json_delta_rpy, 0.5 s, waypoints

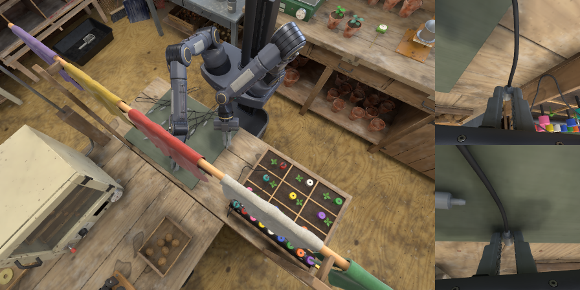R 713 72 28, 62 17 -77, -27 96 0, 16. L 478 231 114, 51 40 -76, -50 86 12, 11. Base. Camera 782 459 1018, -27 -26 -92, -60 80 -5

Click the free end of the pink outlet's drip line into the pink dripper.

{"right": {"position": {"x": -1.3, "y": -2.1, "z": 11.0}, "rotation": {"roll": 0.1, "pitch": -0.4, "yaw": 0.0}, "grip": 0.00}, "left": {"position": {"x": -5.1, "y": -0.1, "z": 10.0}, "rotation": {"roll": -0.2, "pitch": -1.0, "yaw": 0.0}, "grip": 0.00}, "base": {"forward": -0.1, "left": 0.2, "turn_left": 0.0}}
